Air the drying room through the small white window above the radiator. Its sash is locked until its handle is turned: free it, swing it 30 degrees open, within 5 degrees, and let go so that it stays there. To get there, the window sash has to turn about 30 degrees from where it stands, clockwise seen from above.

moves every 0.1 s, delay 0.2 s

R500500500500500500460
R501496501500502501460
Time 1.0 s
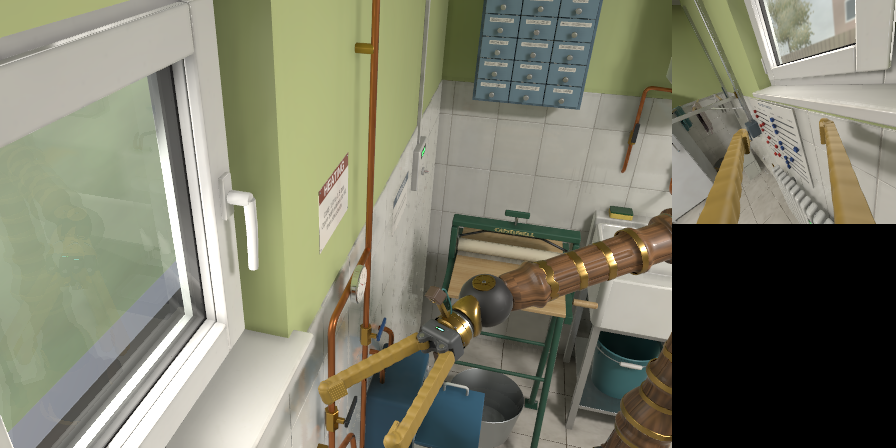C530 R505683416426524437438514578140

R502490502500504502460
R503480504500507504500
R503471507500511506500
R502467510500514506460
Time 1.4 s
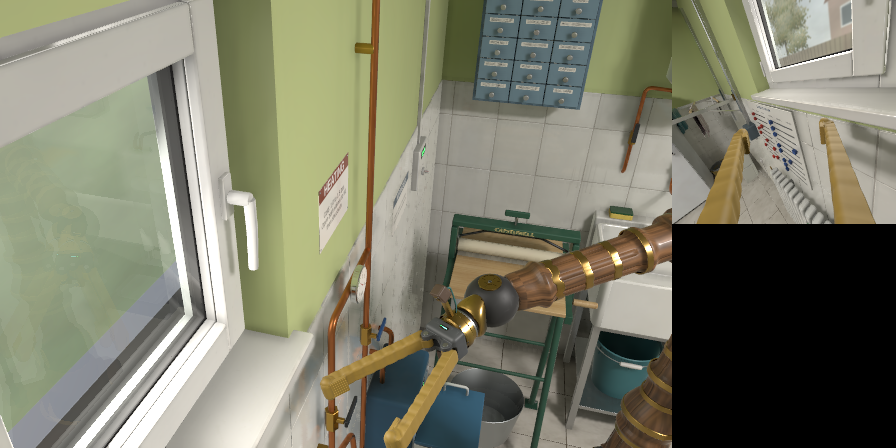C530 R506680417423523440441512580140

R498467511501515506460
R493466512501516506460
R489466512501516506460
R487464514501516505460
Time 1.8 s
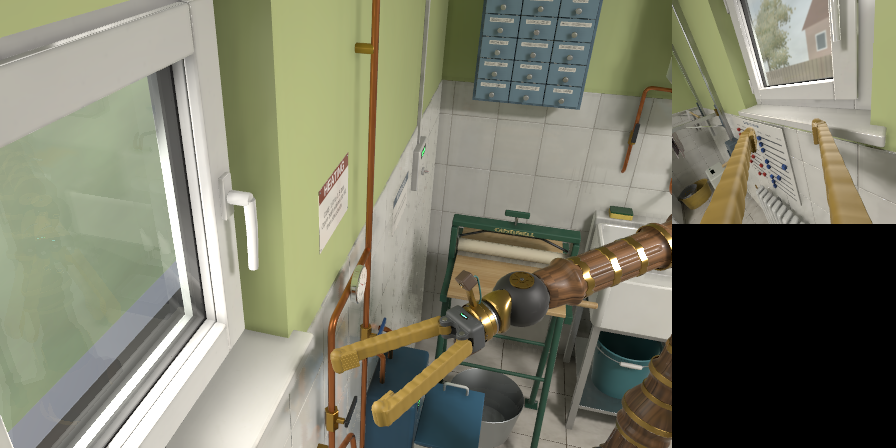C530 R505667421411516457457507590108

R487459516501517505465
R485458517501518505500
R483458517501518505500
R482459518501519505500
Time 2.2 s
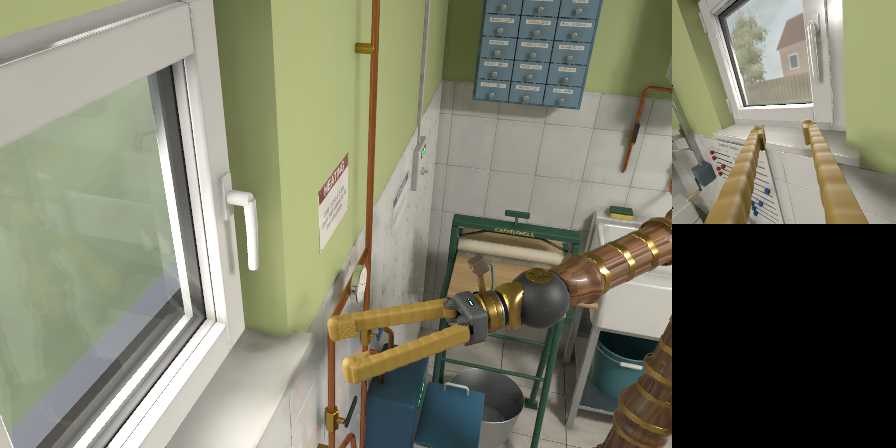C530 R500652427403510479480503598072

R481459518501520505500
R478459518502521505500
R475457519502521505500
R478463517502518504500
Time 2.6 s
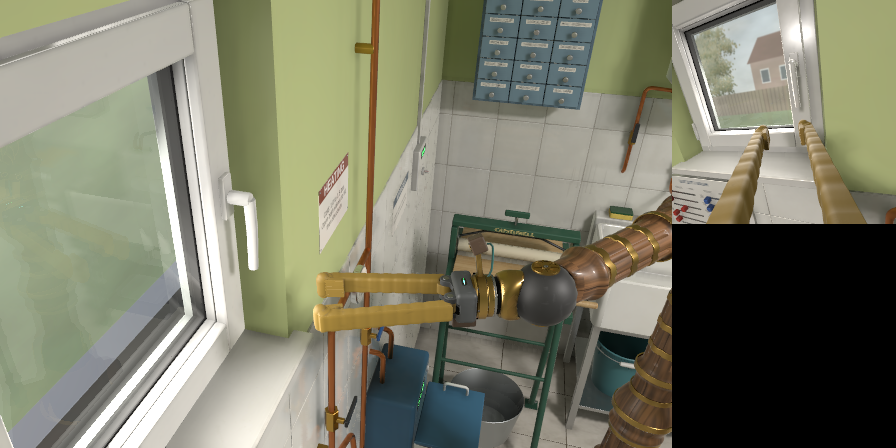C530 R492634435400505506507501600060

R484474512501512504500
R491486507501507504500
R495494503
hold
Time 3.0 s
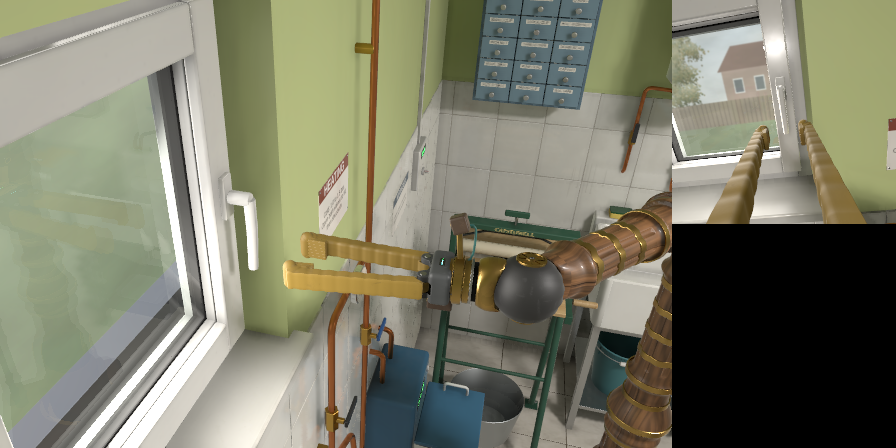C530 R484621441404502527527500596060

hold
R499500500
R493499502
R485499505
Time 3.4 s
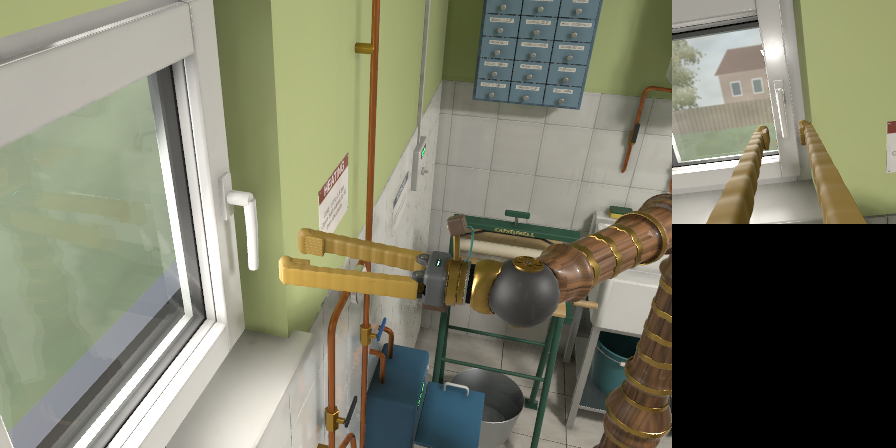C530 R483621441404500529529500596060

R475499507
R468498509
R467498510500501500500
R471498509
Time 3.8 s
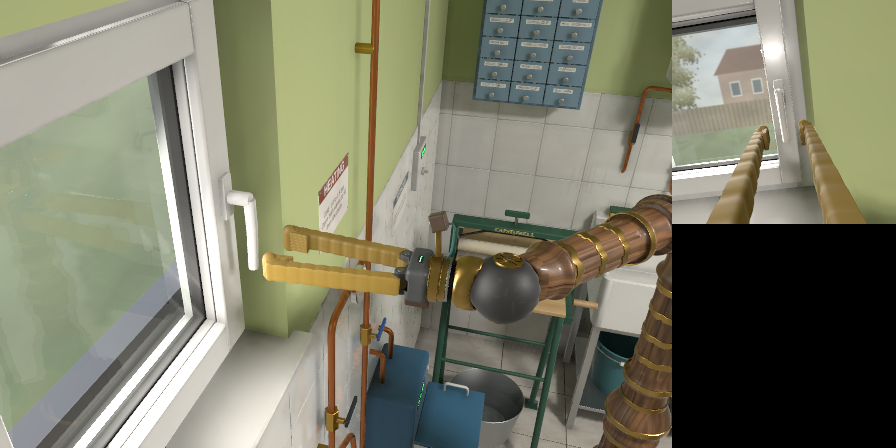C530 R475620443404500529529500596060

R478500506
R487500504
R495500502
hold
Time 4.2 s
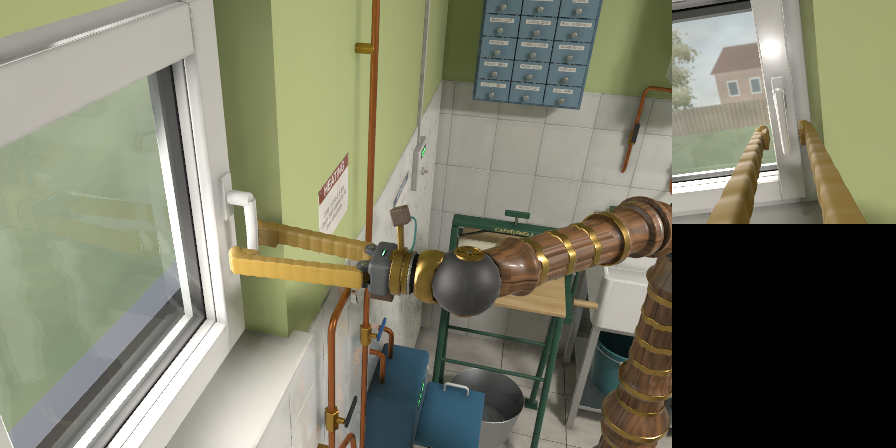C530 R464620447405500530530500595060

R500499500
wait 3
R500500501500500500460
R500500501500500500460
R500500500500500500460
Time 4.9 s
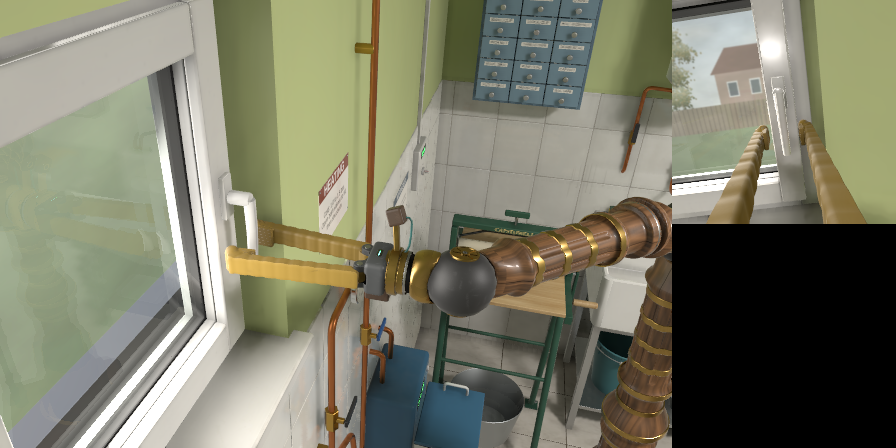C530 R463620447405500530530500595060

hold
hold
R500499500500500500460
R500499500500500500460
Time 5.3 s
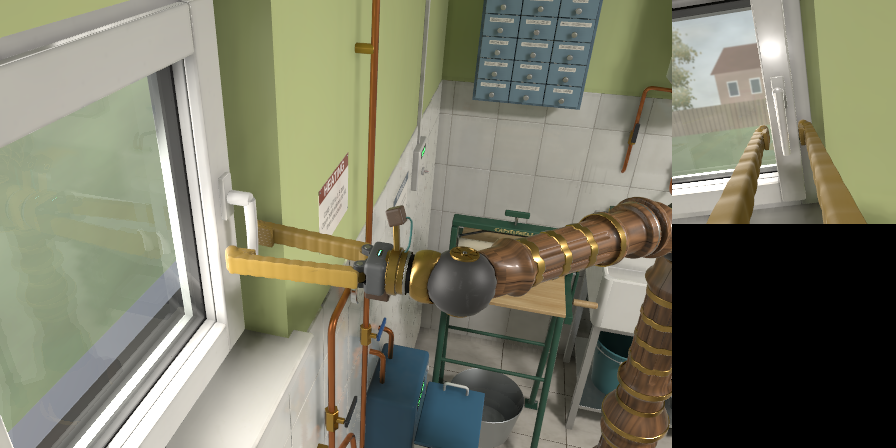C530 R463620447405500530530500595057

R500500500500500500460
hold
hold
hold
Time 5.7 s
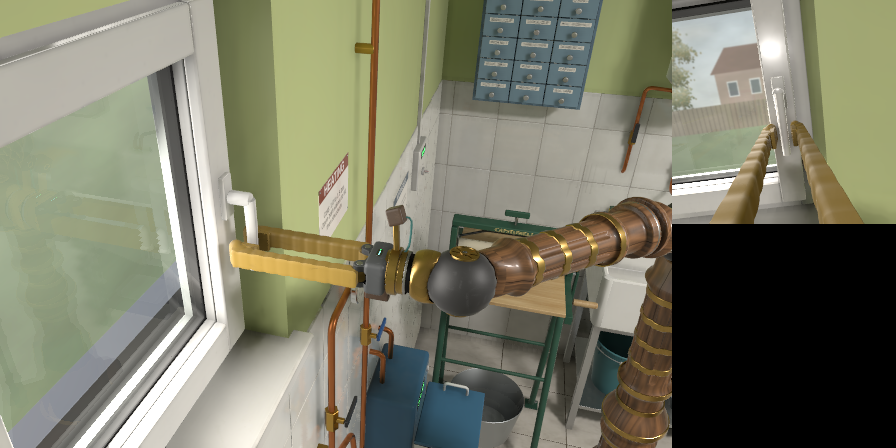C530 R463620447405500530530500595023

hold
hold
hold
R500499498498500501500
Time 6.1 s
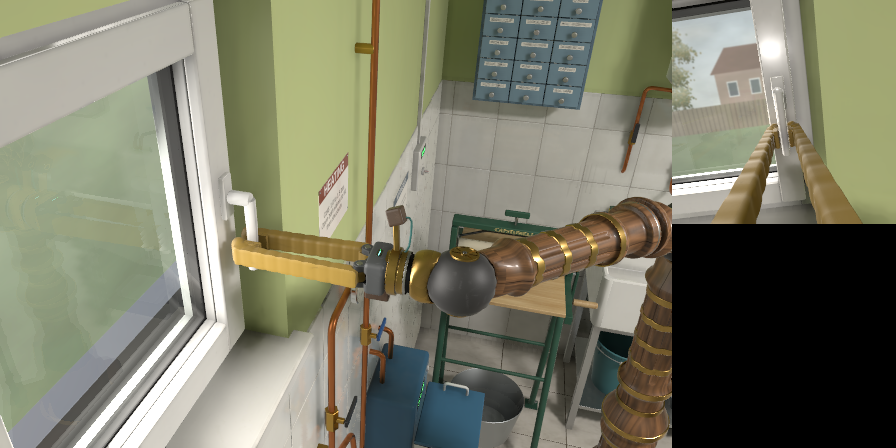C530 R463620447405500530530500595012

R499499495494500502500
R497498489485500505500
R494496481474499508500
R492493476468499510500
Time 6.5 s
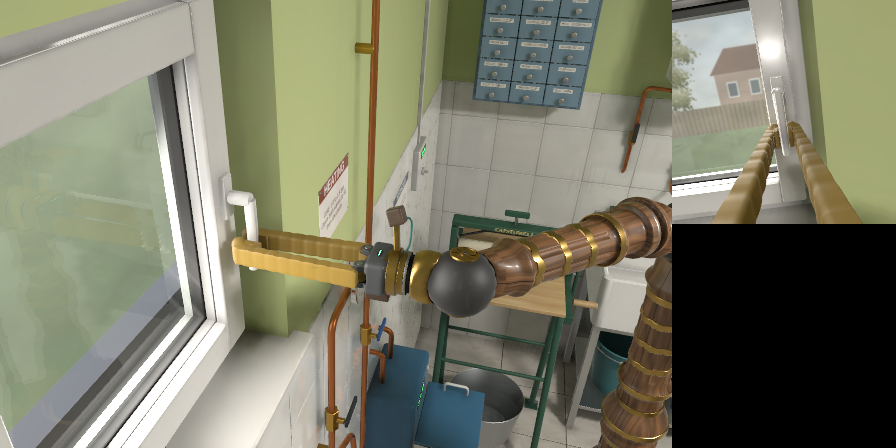C530 R463620447405500530530502595012

R492490475466499511500
R492487477466500511500
R493485478466500511500
R494482480466499512500
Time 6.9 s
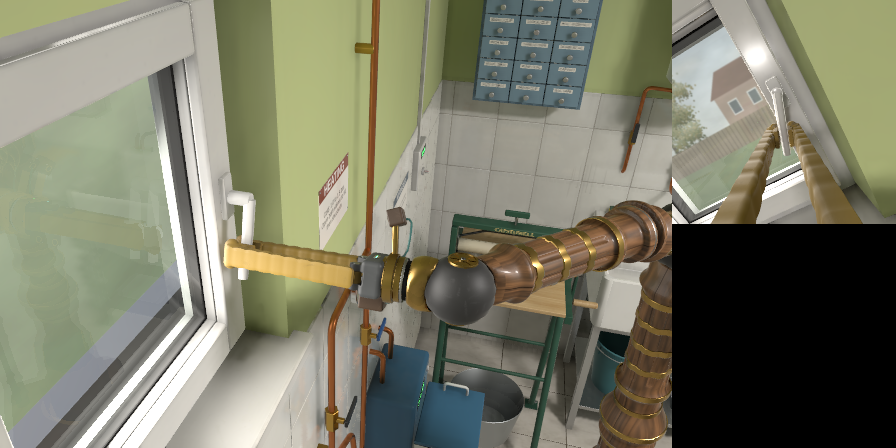C530 R461618440405501530528541587012

R495480482466499512500
R495477485466499512500
R496475487466500512500
R497474490466500512500
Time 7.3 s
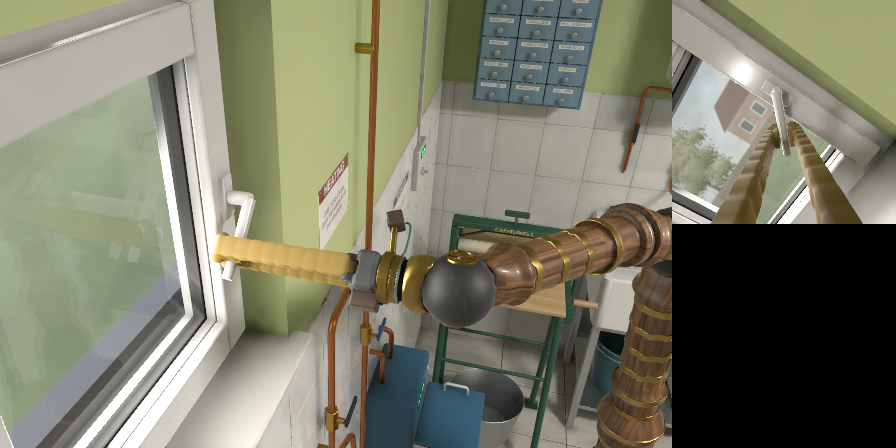C530 R459613432405501530520578559013

R498473493466500513500
R499475496470500511500
R500481498479500509500
R500486499487500506500
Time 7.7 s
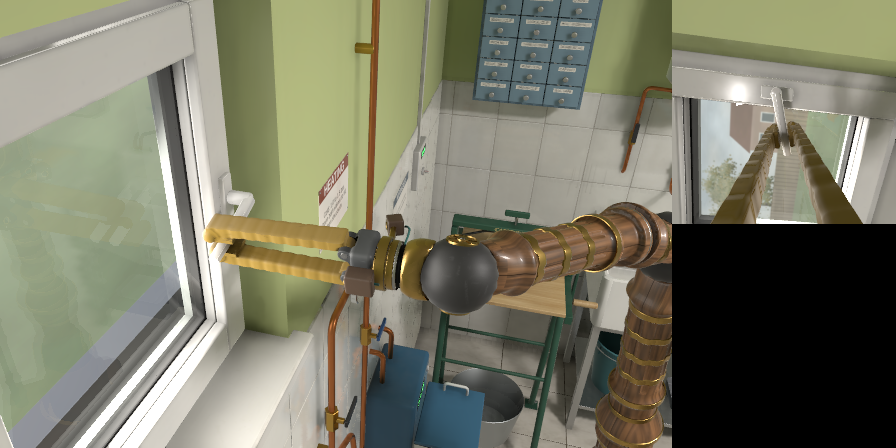C530 R457604428404502530507598518013

hold
hold
hold
R506495498496502502500
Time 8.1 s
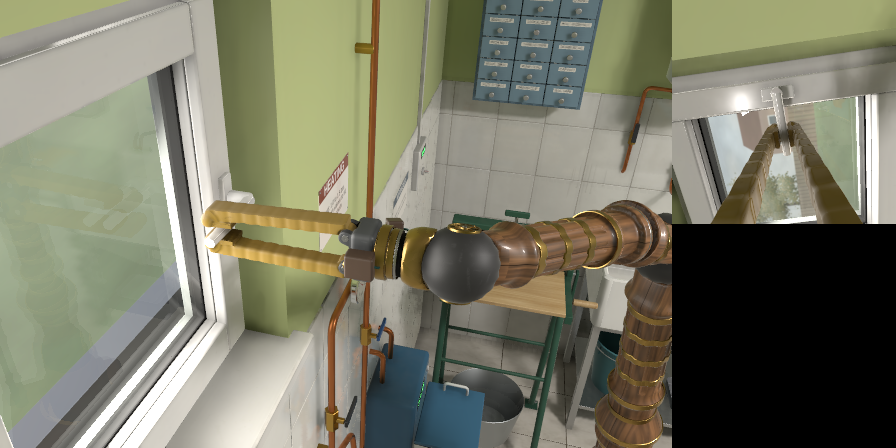C530 R457600428404501529501600500013

R514495495496504502500
R525495489497508502500
R534495484497511502500
R540495479497512502500
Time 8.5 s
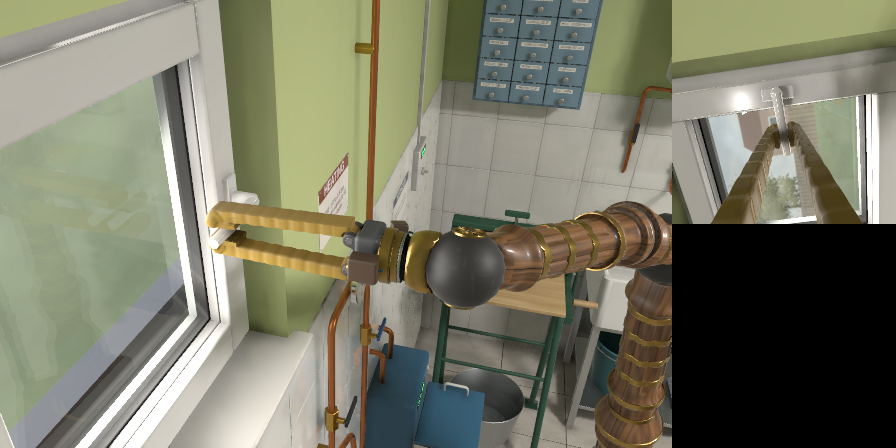C530 R460600427405500532500600500013

R541495477497513502500
R540495474496513502500
R538495473496512502500
R536495471497512502500
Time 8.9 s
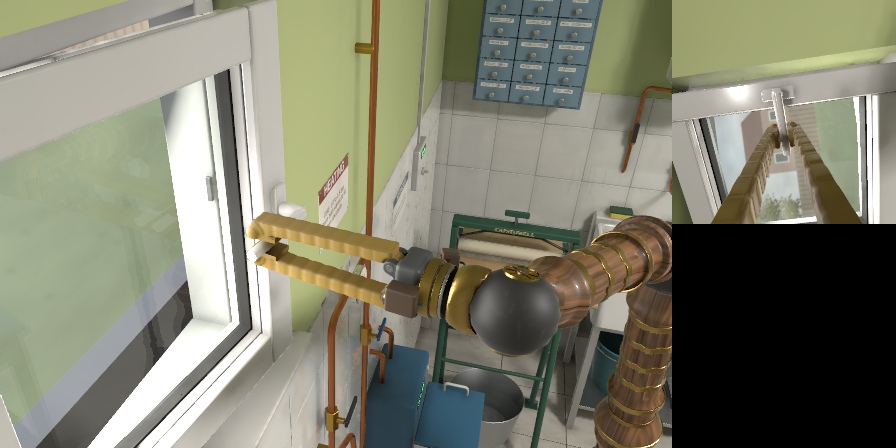C530 R476600419412500548500600500013

R535495469497512502500
R532495469497511503500
R528495471497510503500
R519495479497507503500
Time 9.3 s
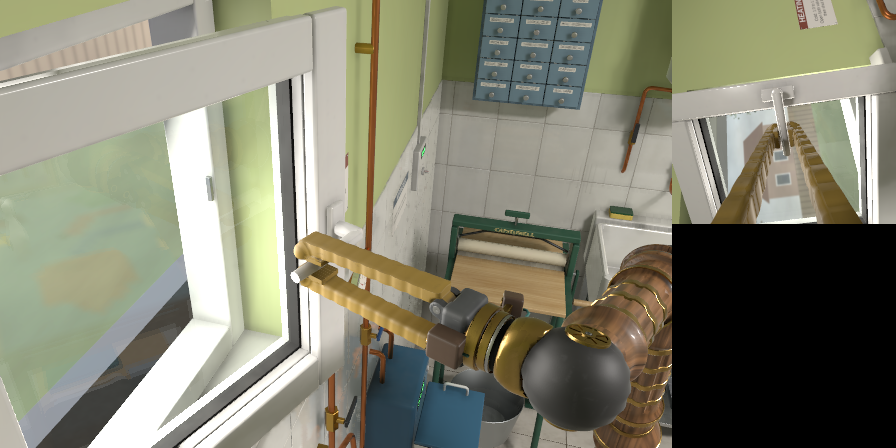C530 R492600406424501565500600500012

R512495487498504503500
R505495495
hold
R501496501497500503500
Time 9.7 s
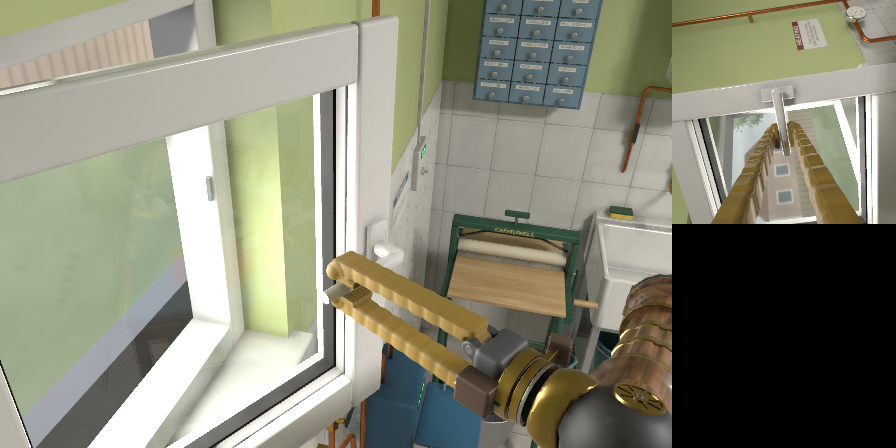C530 R501600397432500573500600500012

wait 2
R501496501497500503540
R501496501497500503540
R501496501497500502540
R501496501498500502540
R500497500498500502540
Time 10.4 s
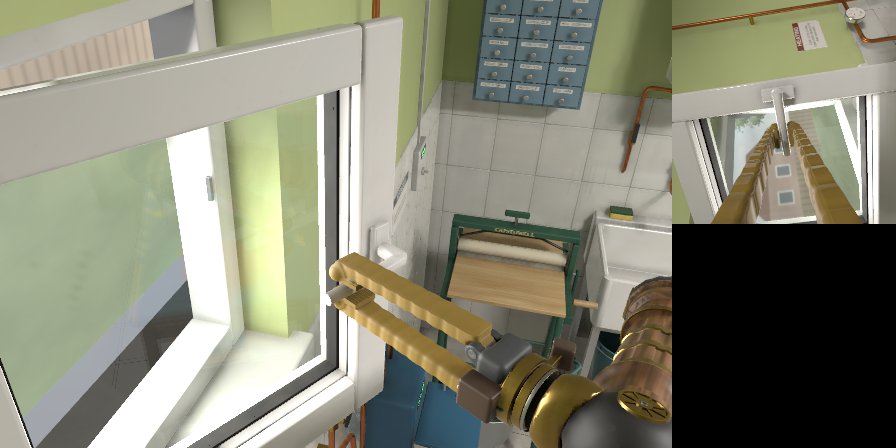C530 R501600396432500573500600500013

R500500500499500502538
hold
R500500500
hold
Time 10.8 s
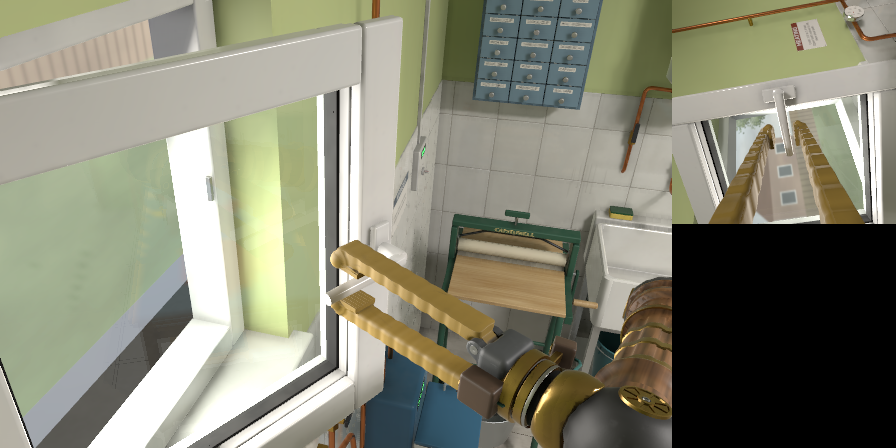C530 R502599396432500574497600498042

hold
R501500499
R504500495500498500500
R510500490500496500500
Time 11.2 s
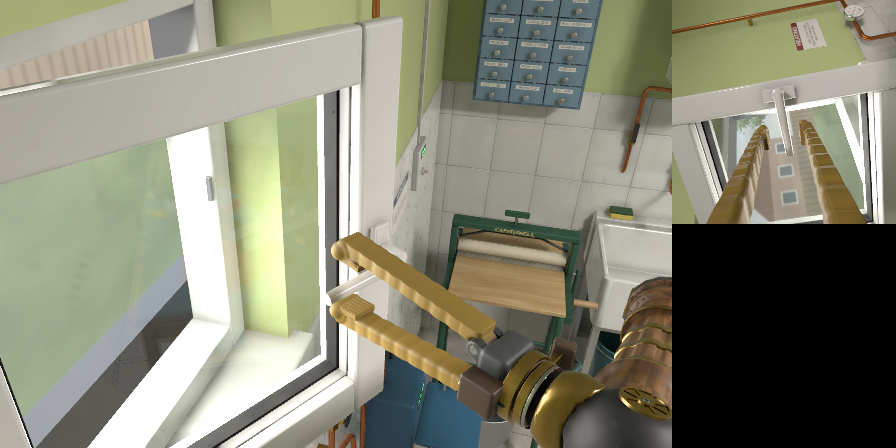C530 R502599396432500574497600498060

R522499482500494500500
R532500474500491499500
R538500472499490499500
R539499476499490500500
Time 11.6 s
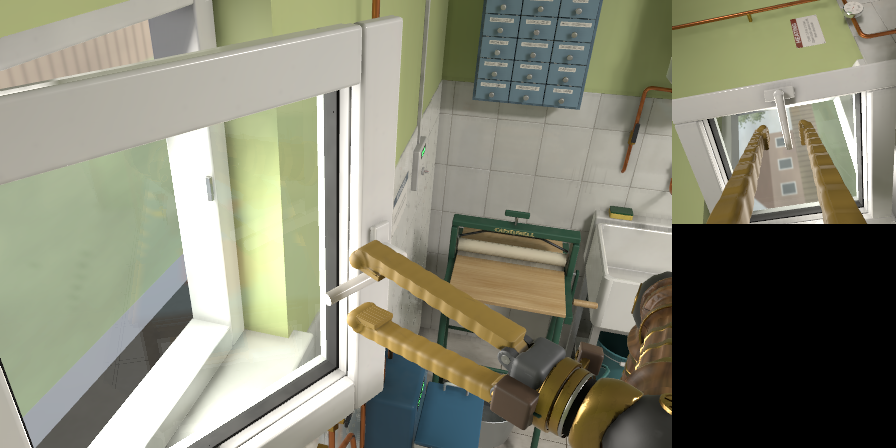C530 R508599390427499569497600498060

R531500481500492500500
R522499490500495499500
R511500494500497499500
hold
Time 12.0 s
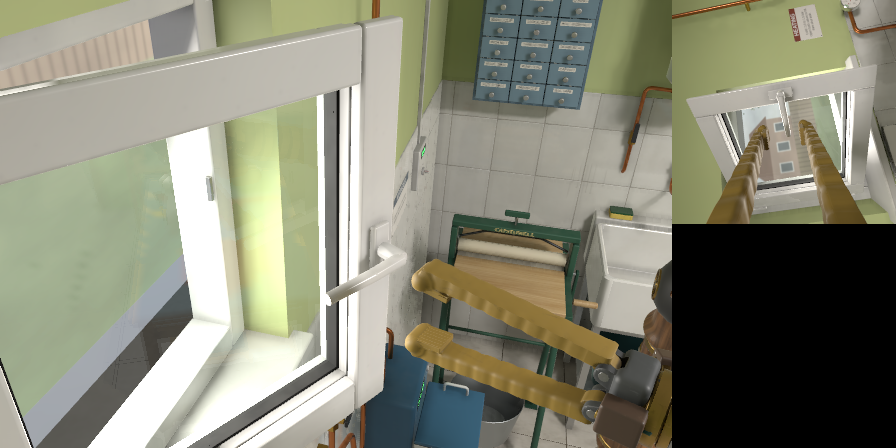C530 R523599381419499559497600498060

hold
hold
hold
hold
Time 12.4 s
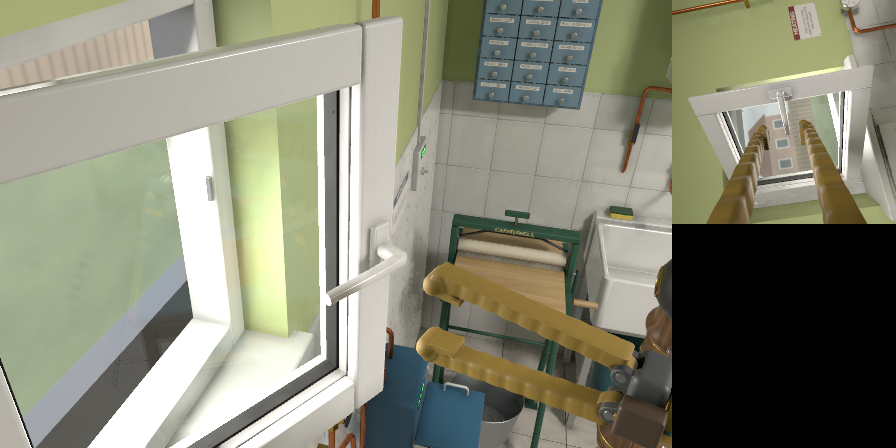C530 R525599380418500557498600498060

hold
hold
hold
hold
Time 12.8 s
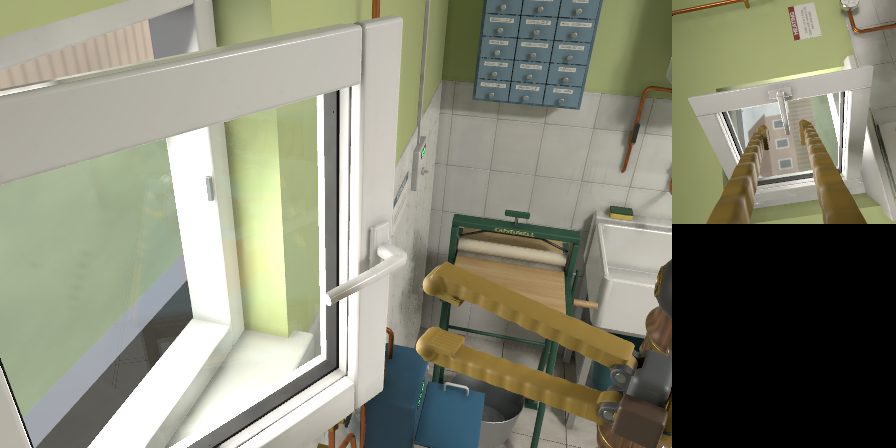C530 R524599380418500557498600498060

hold
hold
hold
hold
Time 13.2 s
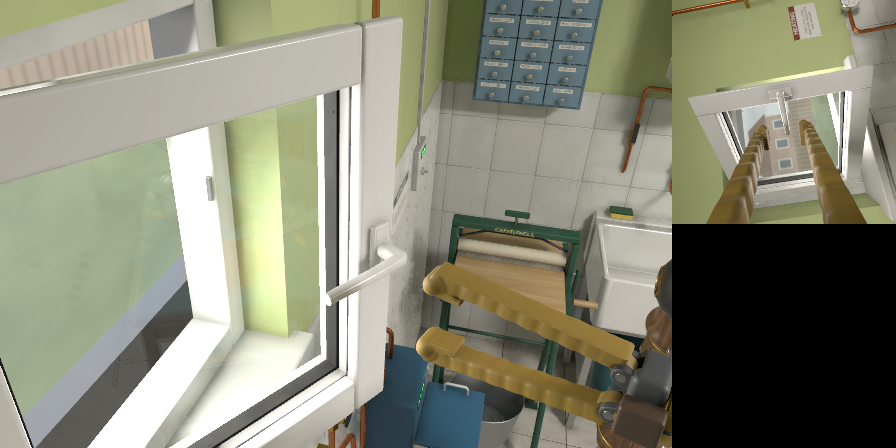C530 R524599380418500557498600498060

done
